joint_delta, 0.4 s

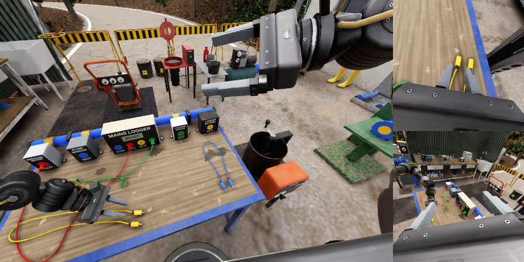R joints 102 45 -39 143 -63 1 -62, 390 -77 546, 41 87 -28, 87 -29 39, 110. L joints 63 70 -94 125 -40 10 -140, 332 244 56, -8 -70 -71, -99 11 0, 29. Torso joints 741. Base. Head -7 45. Camera 130 -10 639, 70 -9 -71, -13 -99 0

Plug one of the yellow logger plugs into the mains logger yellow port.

R501500500500500500501500 L455442489482533444491500 B500500500
